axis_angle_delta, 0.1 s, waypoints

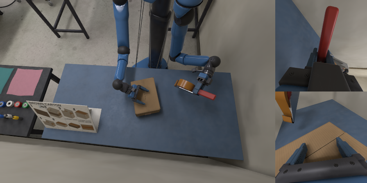R 518 187 122, -16 84 -51, 98 19 0, 94. L 368 487 226, 94 -5 -34, 26 -55 80, 26. Base. Camera 782 330 1067, -28 -21 -94, -47 88 -6

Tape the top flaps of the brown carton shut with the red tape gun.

right position: 0.0 -0.1 -0.9; rotation: -0.99 0.09 -0.06 1.1
left position: -1.5 -2.8 2.2; rotation: 0.39 -0.69 -0.61 15.0; gripper: 0.0
base: 0.0 0.0 0.0
